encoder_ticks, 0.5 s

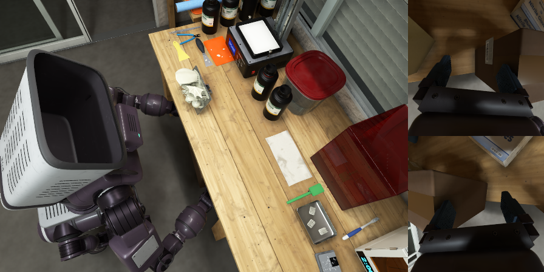R joints 43 32 -18 97 31 -43 25, 664 -159 443, 51 42 -75, 16 -91 -39, 92. L joints 43 39 -13 96 32 -43 15, 692 252 450, 55 -29 -78, -24 -95 18, 92. Torso joints 19. Camera 415 -428 1898, 18 36 -91, 93 -36 5
2543,2412,1843,3157,2396,1560,2334,92,2537,2487,1897,3136,2412,1555,2214,92,19

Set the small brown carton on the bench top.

2550,2393,1844,3203,2360,1505,2362,94,2537,2473,1901,3194,2375,1500,2247,94,20
